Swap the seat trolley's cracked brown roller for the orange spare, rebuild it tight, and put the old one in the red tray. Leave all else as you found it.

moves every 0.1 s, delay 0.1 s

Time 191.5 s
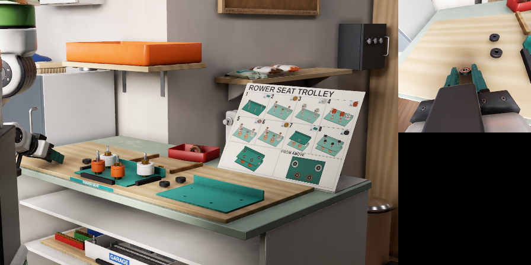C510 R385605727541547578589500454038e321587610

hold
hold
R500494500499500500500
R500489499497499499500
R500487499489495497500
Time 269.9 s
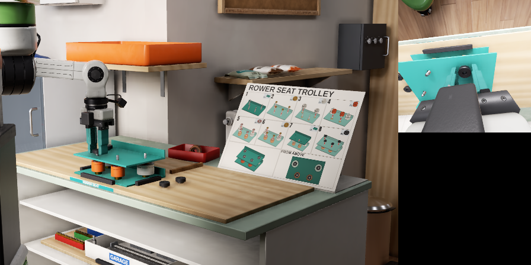C510 R425592687500600500415500553035e343524679

R500500500500442500500
R500499500500442500500
R500499499500441500500
R500500500500441501500e501502500
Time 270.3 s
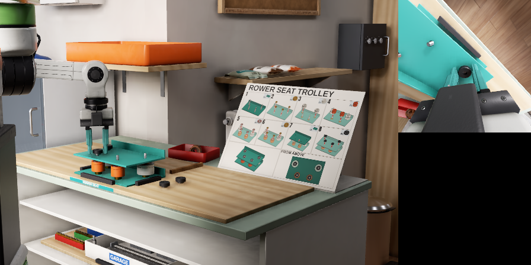C510 R425592687500600500404500472035e343526679

R500500500500441501500
R500500500500441500500e501501500
R500501499500441500500
R500499500500442500500
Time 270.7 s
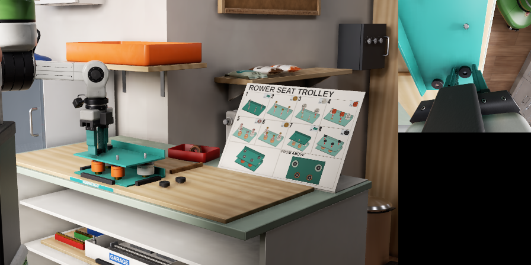C510 R425592687500600500458500409035e343528679

R500499500500442500500e501503500
R500500500500441500500
R500499500500441500500
R500499500500441500500
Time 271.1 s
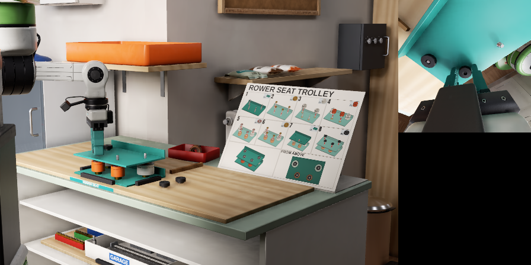C510 R425592687500600500540500408035e343529678

R500500500500441500500e502503500
R500500499500442500500
R500500500500442500500
R500500500500441500500e499507499
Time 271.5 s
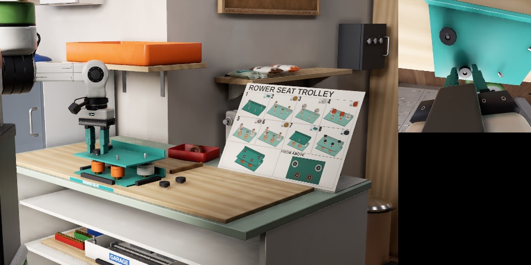C510 R425591687500600500595500469035e343532678

R500500500500441500500
R500499499500441500500
R500500500500441500500e500508499
R500500500500442500500
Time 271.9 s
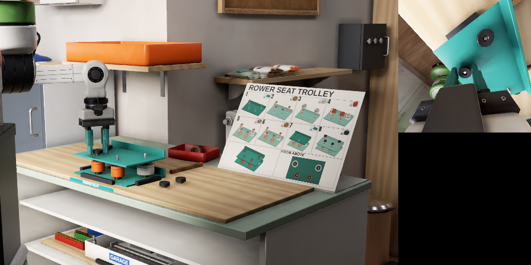C510 R425592687500600500586500551035e343535678

R500500500500446500480e502504500
R501499500500465500500
R501499500500486500500
hold
